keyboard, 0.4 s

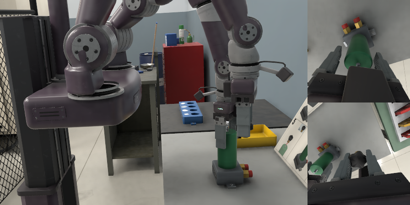R 200 262 745, 1 100 0, -36 1 -93, 37. L 202 366 947, -1 100 1, -58 0 -81, 82. Base. Camera 496, -1 24 97, 100 6 0

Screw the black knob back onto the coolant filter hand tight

R> f1 w11 q2 x10 L> a5 r67 w25
